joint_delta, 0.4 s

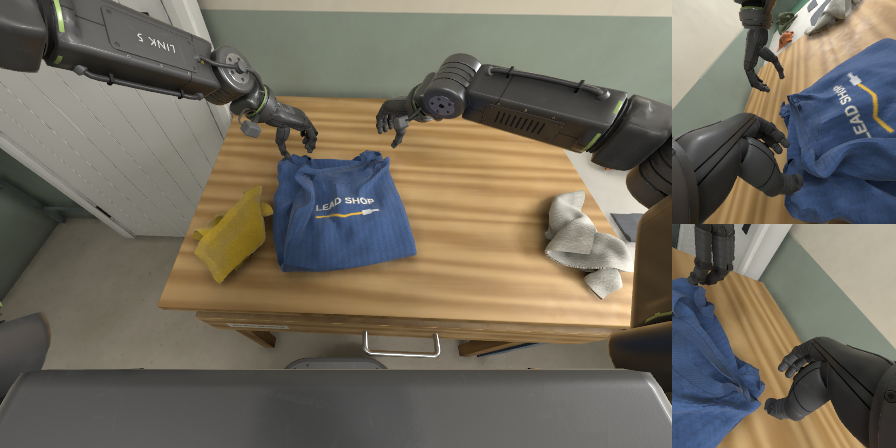R joints 91 42 -96 95 66 -48 36, 612 -120 246, 8 4 -100, 89 45 9, 38, tips 12 14 104, 18 64 105, 3 64 105, -10 64 102, -24 66 92. L joints 124 22 -147 91 -15 23 126, 564 82 245, 0 1 -100, -45 89 1, 38, tips 13 -14 104, 18 -65 105, 3 -64 105, -11 -65 102, -23 -66 92. Torso joints 663. Base. Head 0 57. Camera 124 0 638, 54 0 -84, 0 -100 0

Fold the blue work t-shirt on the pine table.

R497497499498493494516494t500503500i499498500m500498500r500497500l500497500 L460560552549485400491494t500497500i500501500m500501500r500504500l500503500 T499 B500500500
